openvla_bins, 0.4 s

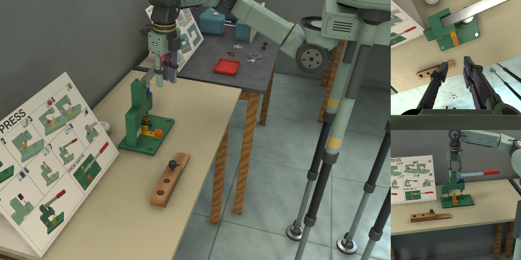R -92 -155 1180, -4 83 56, 60 -43 68, 34. Base. Camera 788, 4 -82 -57

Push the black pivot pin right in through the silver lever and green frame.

134 146 102 138 74 108 72 128 128 128
